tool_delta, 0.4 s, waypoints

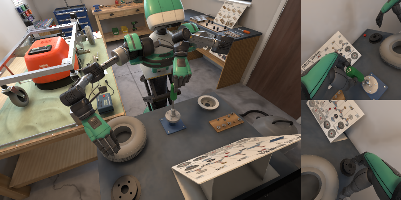R -203 499 302, 0 100 0, 73 0 -68, 96, tips 15 -10 124, 21 99 126, 4 104 126, -12 104 122, -28 102 103. L 83 411 508, -9 100 -3, -2 3 100, 13, tips 16 -28 124, 15 -67 125, 7 -45 62, -10 -43 56, -22 -42 51. Base. Camera 690, -5 69 73, 100 7 0

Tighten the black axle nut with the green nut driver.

R499501501500500500501t500499500i500504498m500500500r500500500l500500500 L498499496500500499487t501485496i502514496m500500500r500500500l500500500 B500500500
